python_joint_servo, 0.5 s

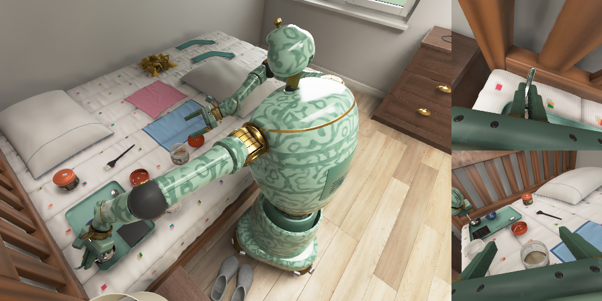R joints 105 6 -107 106 9 -38 -80, 502 213 211, 35 88 -32, 93 -37 0, 110. L joints 39 103 -69 86 69 -62 -40, 284 802 93, -17 69 -71, 97 24 1, 7. Torso joints 124. Base. Camera -158 587 923, 48 -44 -76, -65 -76 2
right.servo_j([1.830, 0.105, -1.871, 1.842, 0.160, -0.656, -1.400])
right.gripper.move(0.110)
left.servo_j([0.678, 1.797, -1.198, 1.500, 1.203, -1.080, -0.699])
left.gripper.move(0.007)
torso.move(0.124)
base.move(0.000, 0.000, 0.000)

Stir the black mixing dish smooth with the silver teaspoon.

left.servo_j([0.711, 1.680, -1.055, 1.350, 1.454, -1.355, -0.668])
left.gripper.move(0.000)
